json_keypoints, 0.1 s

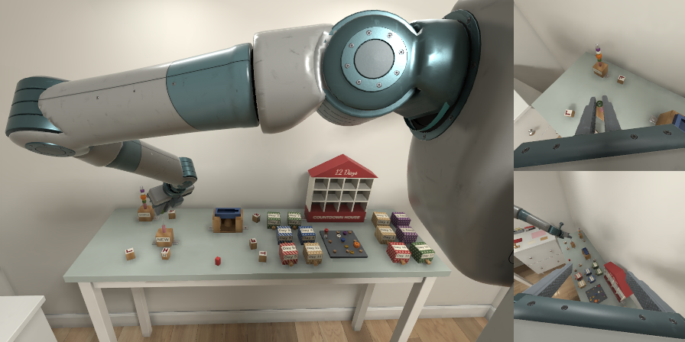R 541 -32 598, 23 72 -65, 91 -40 -13, 128. L 431 724 147, 37 51 -78, 80 -60 0, 15. Base. Camera -265 318 662, 90 11 -43, 13 -99 4
{"right": {"points": [514.3, -119.0, 676.3, 474.2, -2.6, 607.6, 608.6, -61.5, 588.6]}, "left": {"points": [386.1, 663.1, 240.2, 445.2, 713.7, 147.1, 416.9, 734.7, 147.2]}, "base": [0.0, 0.0, 0.000]}

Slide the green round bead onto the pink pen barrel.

{"right": {"points": [514.3, -119.0, 676.1, 474.1, -2.6, 607.6, 608.5, -61.5, 588.4]}, "left": {"points": [386.2, 663.4, 232.4, 445.0, 714.3, 139.4, 417.7, 734.6, 139.5]}}
